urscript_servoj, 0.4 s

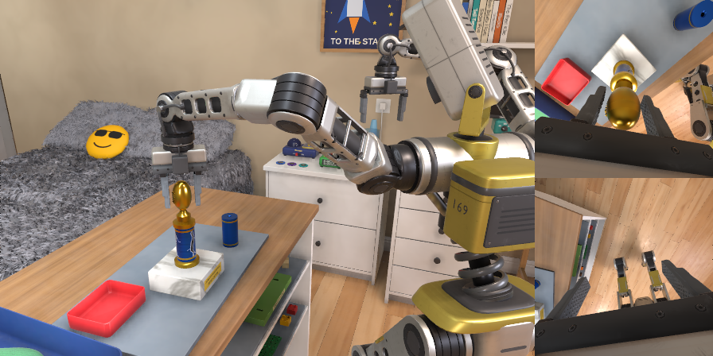R joints 131 4 -99 72 -49 98 -113, 402 29 326, 0 0 -100, 0 -100 0, 110. L joints 39 138 -60 91 125 -81 141, 135 631 218, 0 0 -100, 2 -100 0, 54. Torso joints 316. Base. Camera -721 622 568, 92 -20 -34, -21 -98 0
servoj([2.2882, 0.0780, -1.7365, 1.2575, -0.8604, 1.7028, -1.9747]) # right
rq_move(0) # right
servoj([0.6832, 2.4049, -1.0548, 1.5863, 2.1859, -1.4198, 2.4648]) # left
rq_move(129) # left
set_torso([0.316])
set_base([0.000, 0.000, 0.0000])

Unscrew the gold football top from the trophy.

servoj([0.8414, 2.3415, -1.0323, 1.5874, 2.0529, -1.5318, 1.6766]) # left
set_base([0.000, 0.000, -0.0001])
